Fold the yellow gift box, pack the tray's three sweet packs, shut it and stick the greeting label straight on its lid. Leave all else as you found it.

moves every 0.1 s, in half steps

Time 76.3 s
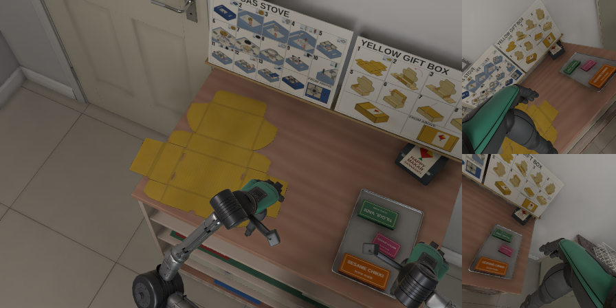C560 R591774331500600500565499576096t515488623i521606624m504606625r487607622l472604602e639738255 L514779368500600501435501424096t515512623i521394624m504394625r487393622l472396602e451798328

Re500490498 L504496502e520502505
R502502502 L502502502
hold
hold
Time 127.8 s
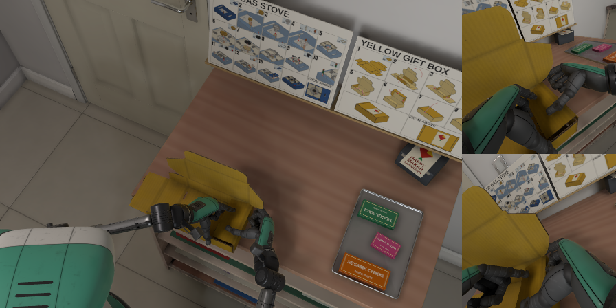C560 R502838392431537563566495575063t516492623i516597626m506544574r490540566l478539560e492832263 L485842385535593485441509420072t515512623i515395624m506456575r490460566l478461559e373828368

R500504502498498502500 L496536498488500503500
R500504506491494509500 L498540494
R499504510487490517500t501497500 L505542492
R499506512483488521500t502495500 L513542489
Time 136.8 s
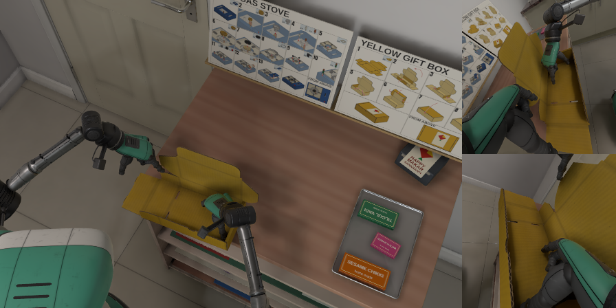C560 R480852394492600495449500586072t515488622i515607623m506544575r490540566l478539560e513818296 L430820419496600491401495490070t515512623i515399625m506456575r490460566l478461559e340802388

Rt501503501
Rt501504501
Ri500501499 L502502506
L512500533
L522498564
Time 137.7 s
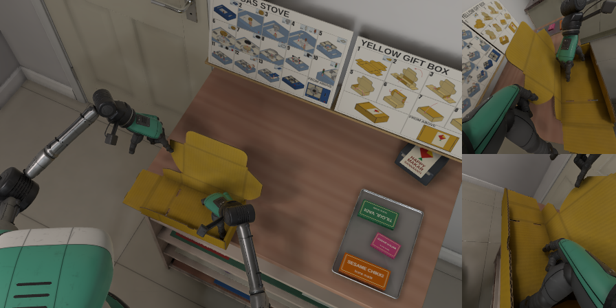C560 R480852395493600494449502586071t517490623i513609622m506544575r490540566l478539560e512818297 L436820436495599490401495491069t515512623i517399626m506456575r490460566l478461559e353799394

Ri502490504 L471510514502496500500i498492497
Rt498502500i503488504 L441522518502494500500i498491496
Rt498502500i503486504 L432542521500492500500i498493497
Rt497502500i503485504 L449562514500492500500
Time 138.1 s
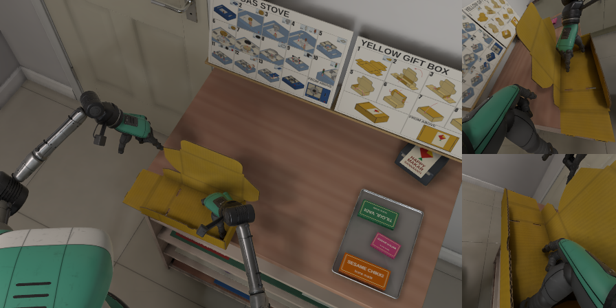C560 R479852395493600495450501586070t516490623i514607622m506544575r490540566l478539560e512818297 L425826440496600491401495486072t515512623i515393623m506456575r490460566l478461559e346800391

Ri504484504 L476578504498494500500i500499500
Ri504484505 L498584496500494500500i501501500e481522479
Rt498503501 L527576482i501502501
L545560465500498500500
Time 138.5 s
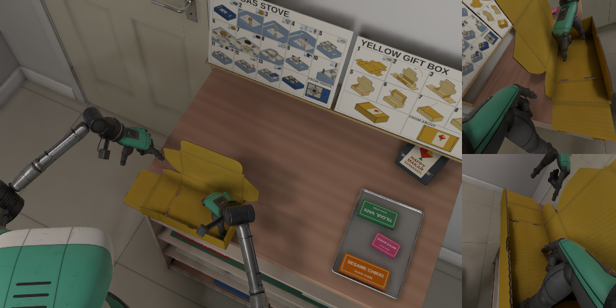C560 R480852395493600495450501587070t516490623i515606623m506544575r490540566l478539560e512818297 L426841437496600491402495483072t515512623i515394623m506456575r490460566l478461559e342805387

L528534438
Rt497502500 L496514418502498500500
R501520492 L488504415514498499500
L501504424526500498500
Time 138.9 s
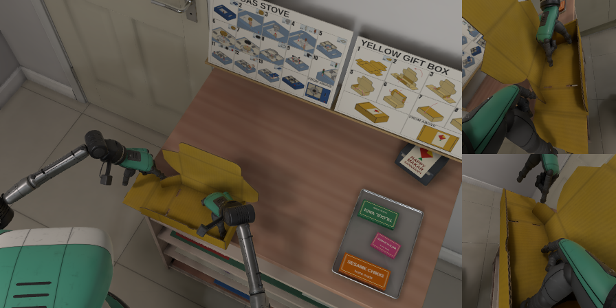C560 R480852395492600495450500587069t515490623i515606624m506544575r490540566l478539560e512818297 L427844422497600497402496482072t515512623i515394624m506456575r490460566l478461559e335808382

L522502437530498500500
L536500446530496504500
L549500455528492508500
L557500464525490510500
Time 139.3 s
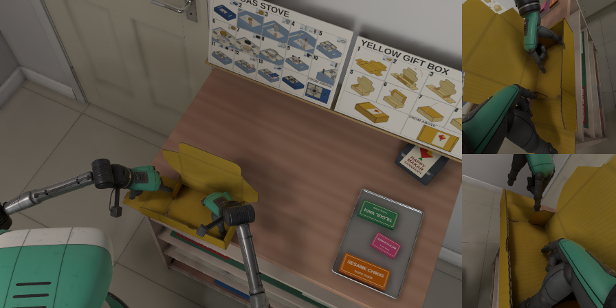C560 R480852395493600495450500587069t515490623i515606624m506544575r490540566l478539560e512818297 L434844412493598518402497478071t515512623i515395624m506456575r490460566l478461559e334811379

L564500478522484508500
L565500490520478505500
L562504504518474501500i500498499
L557506514518474499500
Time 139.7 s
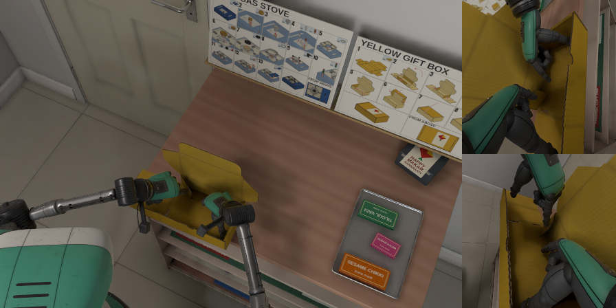C560 R480852395493600495450500587069t515490623i515606624m506544575r490540566l478539560e512818297 L447845411487595529407498463070t515512623i516397625m506456575r490460566l478461559e348817380

L537506515512482499500i500497499
L512498507i500495498
L474470492496502500500i500494498
L445440478490508499500
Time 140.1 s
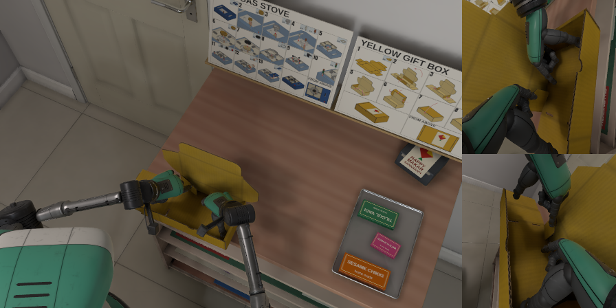C560 R480852395492600495450500587069t515490623i515606624m506544575r490540566l478539560e512818297 L447841411486594531409500459072t515512623i516395624m506456575r490460566l478461559e352818379

L422436465482512499500
L413450456474516498500i500499499
L409468448470518500500i500502500
L408482443470518500500i500502501
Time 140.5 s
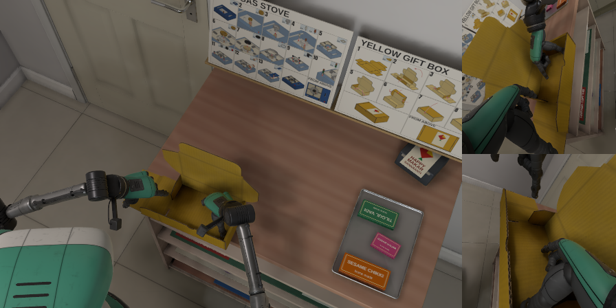C560 R480852395492600495450500587069t515490623i515606624m506544575r490540566l478539560e512818297 L430832401490598516405495469072t515512623i516394623m506456575r490460566l478461559e336812379

L408494443470518498500
L412508446468518498500
L438544468468520498500
L468578500470518498500
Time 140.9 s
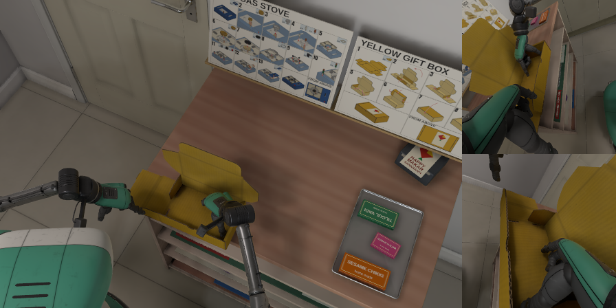C560 R479852395493600495450500587069t515491623i515606624m506544575r490540566l478539560e512818297 L415837391493600497402492483072t515512623i516394624m506456575r490460566l478461559e316802371

L497566538476514502500
L517526565484512505500
Rt499502501 L541498569489512507500
L558494558489510507500
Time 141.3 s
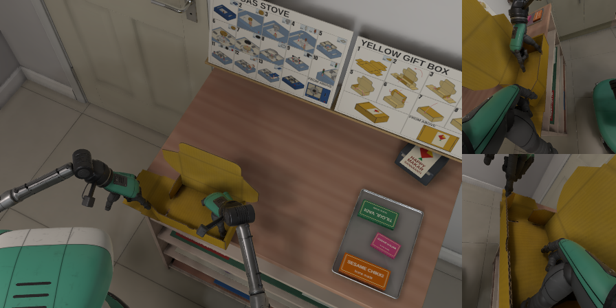C560 R479852395493600495450500587069t515490623i515605624m506544575r490540566l478539560e512818297 L419843402489598486401487492071t515512623i516396624m506456575r490460566l478461559e324807375

Rt499502500 L572494537491508507500i499499499
L577496517491508507500
L575496491493510508500i499497498
Rt499503501 L568496469491510507500i499493497
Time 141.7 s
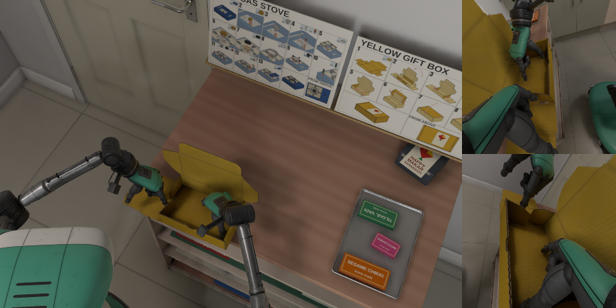C560 R480852395493600495450500586069t515490623i515605624m506544575r490540566l478539560e512818297 L434842404482596480402482500069t515512623i515400625m506456575r490460566l478461559e344812383

Rt499502500 L550498449492510505500i499492497
L532498442492508505500i500491497
L515500457496506504500
Rt499502501 Li501494498
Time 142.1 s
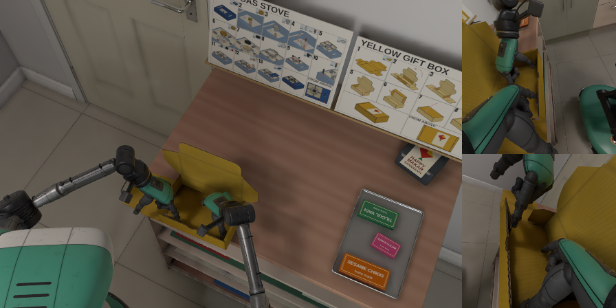C560 R480852395493600495450500586069t515490622i516605624m506544575r490540566l478539560e512818297 L439841394478595477403478505073t515512623i514392622m506456575r490460566l478461559e351813384

L500500498
Li501499500
Li501501500
Li501502501
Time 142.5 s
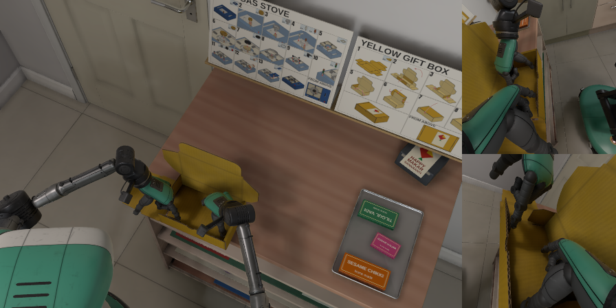C560 R480852396493600495450500586069t515491623i516605624m506544575r490540566l478539560e512818297 L439841394478595477402479505073t515512623i515391622m506456575r490460566l478461559e351814384

L502500500i501502501
L502500498i501503501
Li501503501
Li501503501
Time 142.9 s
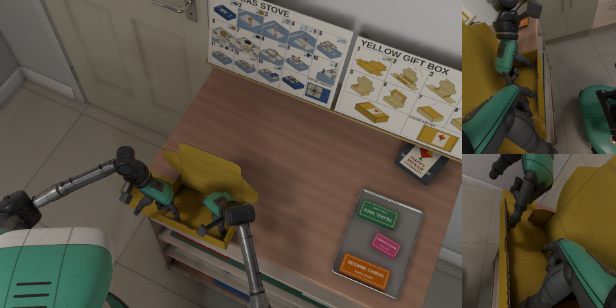C560 R480852396492600495450500586069t515491623i516605624m506544575r490540566l478539560e512818297 L440841394478595477402479505072t515512623i515393623m506456575r490460566l478461559e351814384

hold
Li501503501
hold
Li501503501
hold
Li501503501
Ri501486503
Li501504501
Li501506502
L504496506i501507502
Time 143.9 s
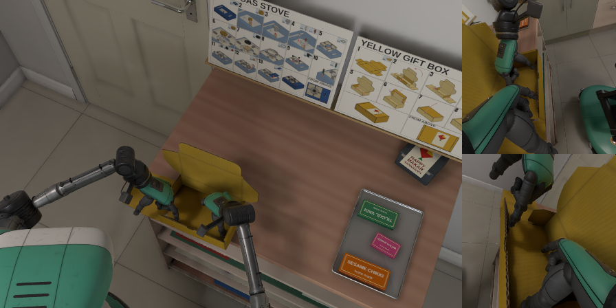C560 R479852395492600495450500586069t515491623i515605623m506544575r490540566l478539560e512818297 L440841394478595477402479505071t515512623i515397624m506456575r490460566l478461559e351814384

Rt500501500 L510482525i501507502
L519468545i501507502
Ri502486504 L524462558
L518466553500498498500i500496499
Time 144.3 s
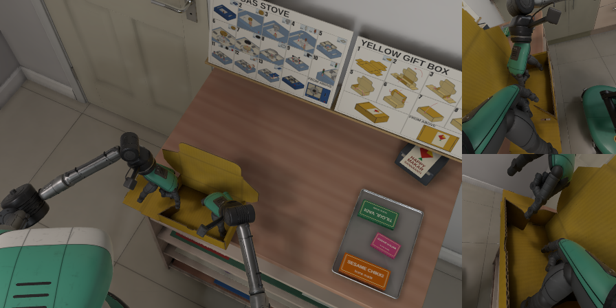C560 R480852395492600495450500586069t515491623i515605624m506544575r490540566l478539560e512818297 L443835403478595477402479505067t515512623i516404626m506456575r490460566l478461559e357811387

L497482542501486488500i499491498
L476496532501476480500i499491498
L462504527502470474500
L460504525502470474500
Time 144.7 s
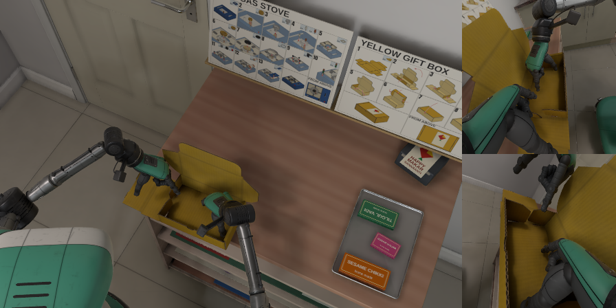C560 R480852395493600495450500586069t515491623i515605624m506544575r490540566l478539560e512818297 L439834409496597476401493489072t515512623i515395624m506456575r490460566l478461559e350811385

L462504525502470474500
L462504525502472474500
L460506525500472474500
L458506523500470474500
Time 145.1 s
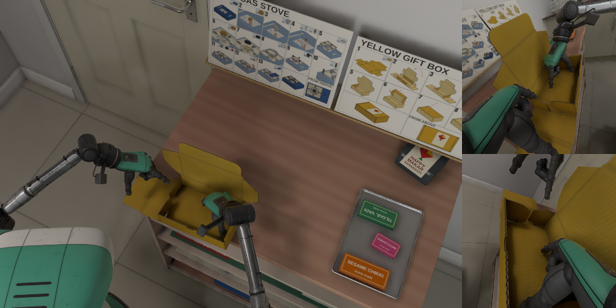C560 R480852395492600495450500586069t515491623i515605624m506544575r490540566l478539560e512818297 L431835414518596478406511469072t515512623i515394624m506456575r490460566l478461559e334814376

L456506523502470474500
L454506523502470474500
L454508521502470474500
L454510521502472476500
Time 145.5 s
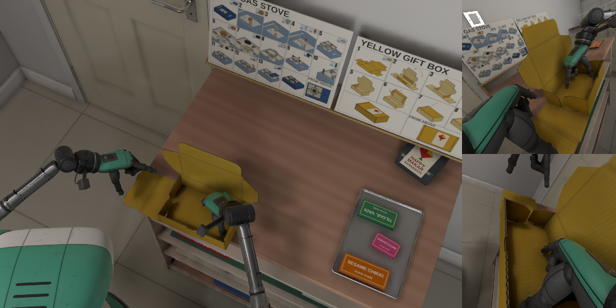C560 R480852395492600495450500586069t515491623i515605624m506544575r490540566l478539560e512818297 L423835419539591487418528451072t515512623i515394624m506456575r490460566l478461559e322814364

L455510519502472476500
L457512519500470474500
L459518517500470474500
L463522515502472474500
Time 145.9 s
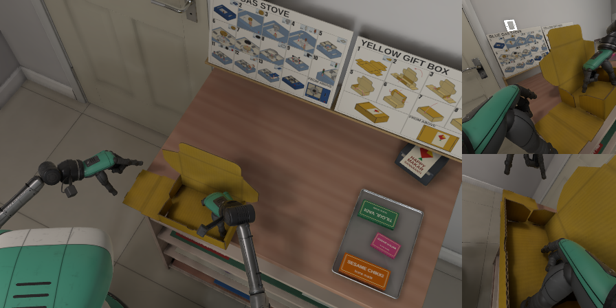C560 R480852395493600495450500586069t515491623i515605624m506544575r490540566l478539560e512818297 L414838422557582497436542436072t515512623i515394624m506456575r490460566l478461559e316817349

L469528512502472474500
Rt501501500 L475532510502470474500
L481534507502470476500
L486534505502472476500
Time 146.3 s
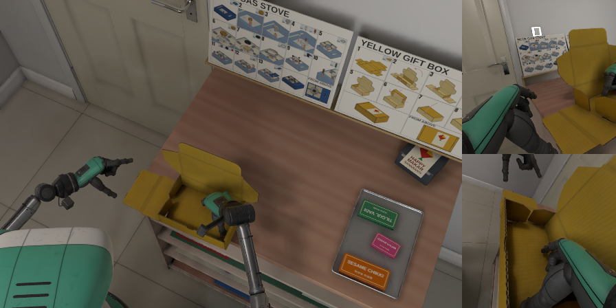C560 R480852395493600495449500586069t515491623i515605624m506544575r490540566l478539560e512818297 L409843424570571512458553426072t515512623i515394624m506456575r490460566l478461559e319823334

L490536503502474476500
L492536503501478480500
L498536502501486490500
L510532499
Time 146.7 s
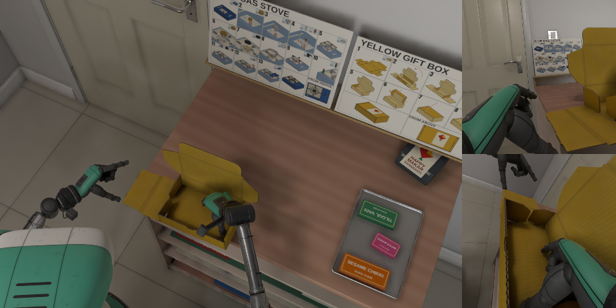C560 R480852395493600495449501586069t515491623i515605624m506544575r490540566l478539560e512818297 L408851425575563522474557422072t515512623i515394624m506456575r490460566l478461559e327829323

L535520490500500500500e512508501
L547504485496502500500
L536486495482506495500
L517476509470512492500
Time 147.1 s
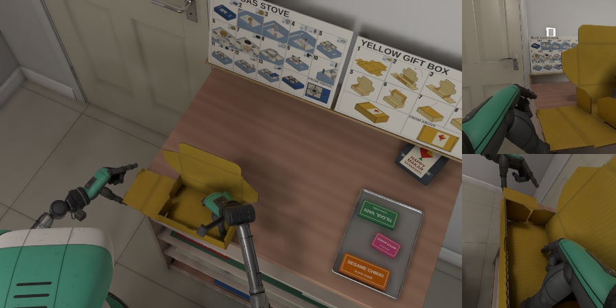C560 R480852395493600495449500586069t515491623i515605624m506544575r490540566l478539560e512818297 L415850423577562515474552419073t512513622i515394624m506456575r490460566l478461559e327829326

L511474517463514489500
L513476521461514489500t504498501
L517478521463514489500
L518478523463514489500
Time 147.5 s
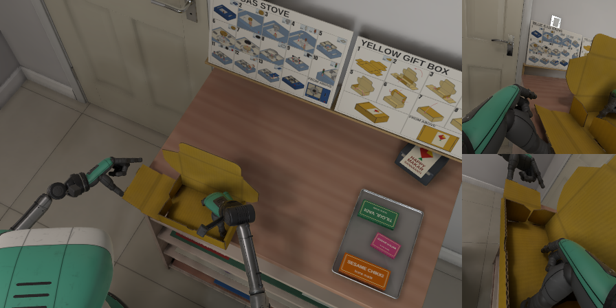C560 R480852395493600495449500586069t515491623i515605624m506544575r490540566l478539560e512818297 L418845426582557492469532411073t515513622i515394624m506456575r490460566l478461559e324827338

L522480524463514489500t502498501
L526482526463514489500t502498501
L532484526463514489500
L537484523465512492500
